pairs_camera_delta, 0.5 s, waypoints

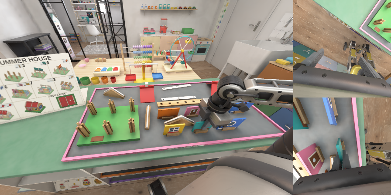R 253 126 439, 0 75 67, 12 66 -74, 5. L -378 115 54, 0 74 67, 91 -28 32, 110. Base. Head -25 42. Camera 440, 0 -74 -67

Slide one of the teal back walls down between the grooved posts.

R: position x=-1 y=-46 z=-41 rotation rx=+0.1 ry=+0.0 rz=+0.0 grip=-5 | L: position x=+0 y=+0 z=+0 | base forward=+0 left=+0 turn_left=+0.0
